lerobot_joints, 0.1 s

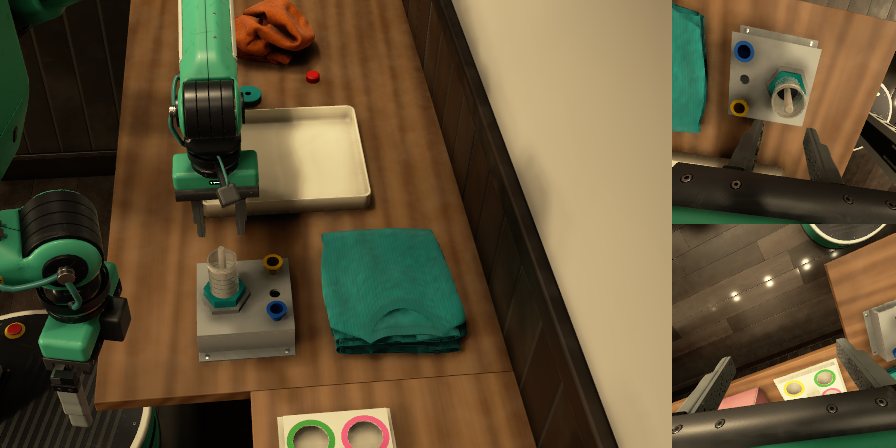R joints -6 122 17 107 123 -89 24, 464 -456 266, 0 0 -100, 0 100 0, 110. L joints 117 -2 -104 81 -61 81 0, 531 -139 176, 0 0 -100, -98 -22 0, 44. Torso joints 597. Base. Camera 758 -985 1077, -5 69 -72, 99 11 3
{"right_j1.pos": -6.5, "right_j2.pos": 122.3, "right_j3.pos": 17.5, "right_j4.pos": 106.9, "right_j5.pos": 123.3, "right_j6.pos": -89.1, "right_j7.pos": 23.5, "right_grip.pos": 100, "left_j1.pos": 117.0, "left_j2.pos": -1.7, "left_j3.pos": -103.8, "left_j4.pos": 81.0, "left_j5.pos": -60.8, "left_j6.pos": 81.0, "left_j7.pos": -0.1, "left_grip.pos": 40, "t1.pos": 596.6, "forward.pos": 0.0, "left.pos": 0.0, "turn_left.pos": 0.0}

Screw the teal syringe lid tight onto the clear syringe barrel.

{"right_j1.pos": -6.5, "right_j2.pos": 122.3, "right_j3.pos": 17.5, "right_j4.pos": 106.9, "right_j5.pos": 123.3, "right_j6.pos": -89.0, "right_j7.pos": 23.5, "right_grip.pos": 100, "left_j1.pos": 118.6, "left_j2.pos": 5.3, "left_j3.pos": -104.6, "left_j4.pos": 88.8, "left_j5.pos": -61.0, "left_j6.pos": 80.2, "left_j7.pos": 4.6, "left_grip.pos": 63, "t1.pos": 596.6, "forward.pos": 0.0, "left.pos": 0.0, "turn_left.pos": 0.0}
